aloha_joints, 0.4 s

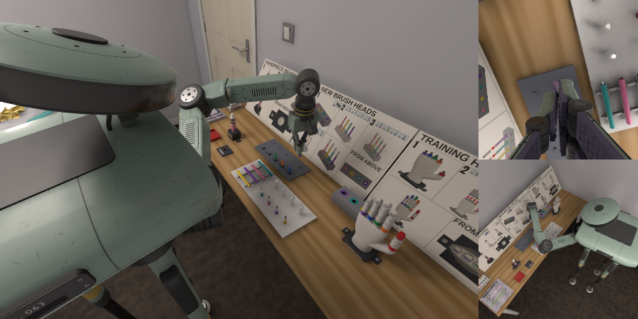R joints -66 110 74 109 66 98 66, 655 52 170, 0 1 -100, -92 40 0, 1. Torso joints 603. Base. Camera 123 -383 723, 40 63 -67, 81 -58 -7
[-1.151, 1.921, 1.292, 1.907, 1.149, 1.708, 1.144, 0.00, 0.603, 0.000, 0.000, 0.000]

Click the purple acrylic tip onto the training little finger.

[-0.953, 1.983, 1.248, 1.892, 1.070, 1.722, 0.928, 0.00, 0.603, 0.000, 0.000, 0.000]
